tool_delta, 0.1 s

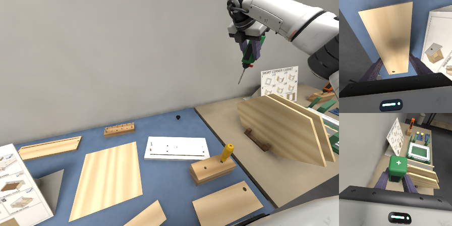R 377 126 571, 63 70 33, 46 0 -89, 42. L -660 538 -152, 43 88 18, -37 0 93, 95. Base. Camera 568, 0 64 77, 100 0 0

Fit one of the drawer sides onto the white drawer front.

R501501499500500500490 L475501485501498494490 B500500500
